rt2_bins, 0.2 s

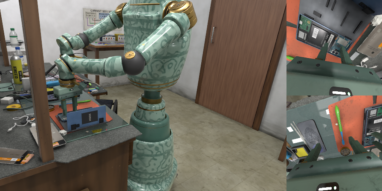R 451 -124 106, 0 1 -100, -2 100 1, 90. L 503 50 39, -2 0 -100, 97 26 -2, 38. Base. Camera 737 920 450, -55 -76 -35, -82 57 6

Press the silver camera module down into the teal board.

0 128 128 128 128 128 128 47 137 128 127 129 129 143 167 128 128 128
